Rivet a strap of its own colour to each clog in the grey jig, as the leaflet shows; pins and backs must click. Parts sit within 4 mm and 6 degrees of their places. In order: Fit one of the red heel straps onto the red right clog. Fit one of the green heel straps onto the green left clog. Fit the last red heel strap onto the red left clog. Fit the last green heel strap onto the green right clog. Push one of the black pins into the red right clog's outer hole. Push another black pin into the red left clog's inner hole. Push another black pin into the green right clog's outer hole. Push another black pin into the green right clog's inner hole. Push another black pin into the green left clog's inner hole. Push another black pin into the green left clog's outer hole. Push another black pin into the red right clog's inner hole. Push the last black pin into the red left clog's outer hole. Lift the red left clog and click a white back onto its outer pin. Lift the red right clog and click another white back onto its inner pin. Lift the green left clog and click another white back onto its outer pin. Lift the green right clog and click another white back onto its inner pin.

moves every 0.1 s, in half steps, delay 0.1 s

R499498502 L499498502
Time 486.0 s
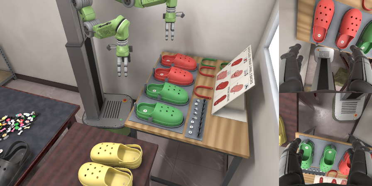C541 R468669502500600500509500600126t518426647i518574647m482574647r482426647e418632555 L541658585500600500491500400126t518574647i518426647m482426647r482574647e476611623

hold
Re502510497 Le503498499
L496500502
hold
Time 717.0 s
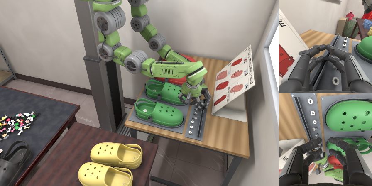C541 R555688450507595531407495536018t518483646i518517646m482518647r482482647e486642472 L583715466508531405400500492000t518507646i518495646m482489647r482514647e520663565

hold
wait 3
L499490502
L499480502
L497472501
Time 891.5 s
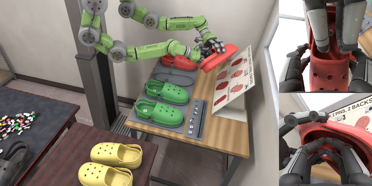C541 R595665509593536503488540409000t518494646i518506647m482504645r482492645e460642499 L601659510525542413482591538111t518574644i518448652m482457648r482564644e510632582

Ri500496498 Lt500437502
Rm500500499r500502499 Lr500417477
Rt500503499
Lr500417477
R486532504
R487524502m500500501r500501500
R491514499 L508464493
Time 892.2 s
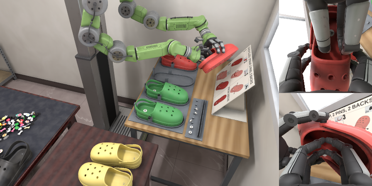C541 R595665509593536503488540409000t518494646i518506646m482504644r482491645e460642499 L601659510525541412482591538111t518576644i518450652m482459648r482566643e510632582

R495504497
R498496496m500501500
R498488496
R498482496t500502498
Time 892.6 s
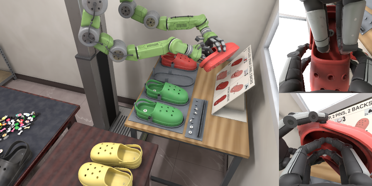C541 R596662508593537503487539409000t518494646i518506646m482504645r482491645e461641499 L602656509525540412482591537111t518576644i518449652m482458648r482565643e510632582

R495480497 Li500569479m500561472
R486480496m500501500
R478480499
R464480502t500503499 Li500570479
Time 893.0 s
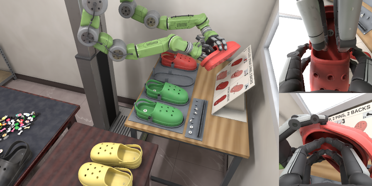C541 R595658508592538503487538409000t518493646i518506646m482505645r482491645e460639498 L602655509526540412482592536111t518575644i518449652m482458648r482565643e511631582

R451480504
R439480506t500499501i500501501m500505502r500496502
R429478507t500497501i500504501m500507502r500493502
R422484503497498501500t500489500i500512500m500514501r500489501
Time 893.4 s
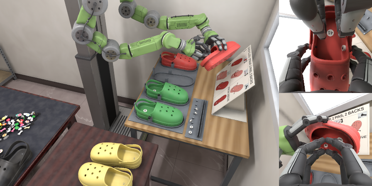C541 R584654509592539503487538409000t518492646i518507647m482508646r482490646e451639498 L602655509526540412482592536111t518575644i518449652m482458648r482565643e511631582

R420496498493496505500t500488500i500513500m500512500r500490500
R426520488485494510500t500491500i500510500
R441546475479490513500m500503500r500497500
R463572460472486516500i500501500r500500501
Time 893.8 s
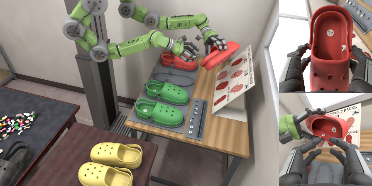C541 R568656507590543503489531405022t518481646i518519647m482520646r482480646e437638496 L602655509526540412482592536111t518575644i518449652m482458648r482565643e511631582

R484592447469484521500t500501500r500501500
R506602437471484522500m500499500r500502500 L495496513507500495500
R525602429475484520500 L489492535520502489500
R531600423480484519500i500499500 L481492556533502482500
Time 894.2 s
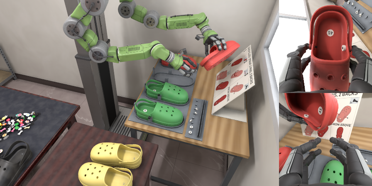C541 R567676495582557503497509400022t518481646i518519647m482520646r482480647e436640497 L602654511527543414484590540111t518575644i518449652m482458648r482565643e510631582

R529596418487484515500 L475496564543502481500
R523592412490486513500t500501500m500499500r500501500 L469500565554500483500m500562471
R518590409494488510500 L469504561559498486500
R511582414497490510500 L469508554563498488500
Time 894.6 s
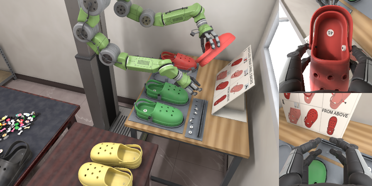C541 R573697477575565506508500400020t518482646i518518647m482519646r482481647e450644495 L597655525533565432495573568111t518575644i518449652m482458648r482565643e503630584

R504570421498492508500 L473510547565498491500t500438502
R498552439499494506500 L477508540566498494500
R498534460 L478508534565498496500
R496518479499500502500 L480510530564496498500
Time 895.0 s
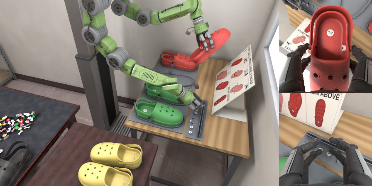C541 R574711462572569510514500401020t518483646i518518647m482518646r482482646e461645488 L592658535538587469497535594111t518575644i518448652m482458648r482564643e499627582

R497506494499500502500 L482510527565496499500
L483508522566496501500
L486508517565494503500
L491510511564492505500
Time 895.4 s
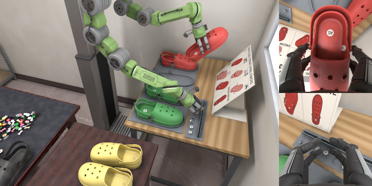C541 R574713461571570510514500401020t518483646i518518647m482518646r482482646e463646486 L589660542538592513494489599111t518575644i518448652m482458648r482564644e501624575

L493510508563492506500i500571479
L493508505562490508500
L495508501560490507500r500419477
L496506500556490507500
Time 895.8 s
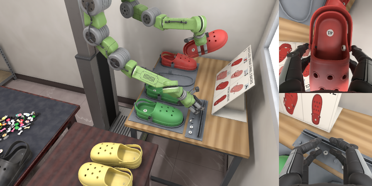C541 R574713460571570510514500401020t518483646i518518647m482518646r482482646e463646486 L587663544531577556490445583111t518574644i518448652m482457648r482564644e508620562

L498506499552490509500i500572478m500563471e552476431
Re500504500 L499504497546490508500e551484435
L501502498537490508500
L501500498526492503500
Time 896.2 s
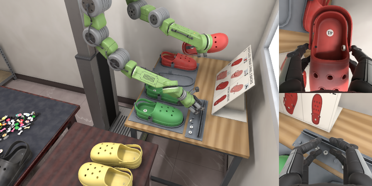C541 R574713460571570510514500401020t518483646i518518647m482518646r482482646e463646487 L587664545521553582489417555111t518574645i518448652m482457648r482564644e519615548

L500500500517496503500
L497500501508498502500
L496498502
hold
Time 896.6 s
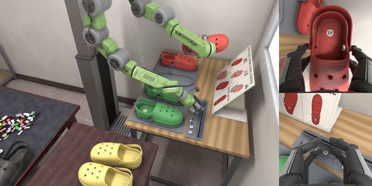C541 R574713460571570510514500401020t518483646i518518647m482518646r482482646e463646487 L587664544517543589489411545111t518574645i518448652m482457648r482564644e525611541

hold
Lt500440502
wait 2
R499498502 L498496503
hold
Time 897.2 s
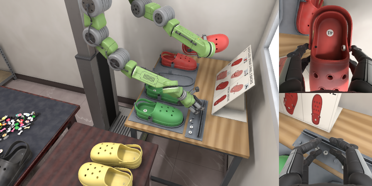C541 R574713460571570510514500401020t518483646i518518647m482518646r482482646e463646487 L587664544517544588489412546111t518574645i518448652m482457648r482564644e525611541

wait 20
Lt500441502
hold
hold
R499506502501504503500
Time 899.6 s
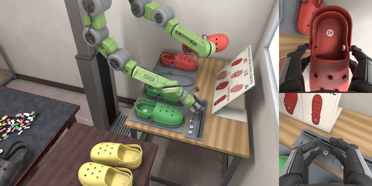C541 R574713460571570510514500401020t518483646i518518647m482518646r482482646e463646487 L588664544517544588489412546111t518574645i518448652m482457648r482564644e525611541

R501516503502506504500
R501520503502506504500
R499522502501506503500
R500518500501506503500
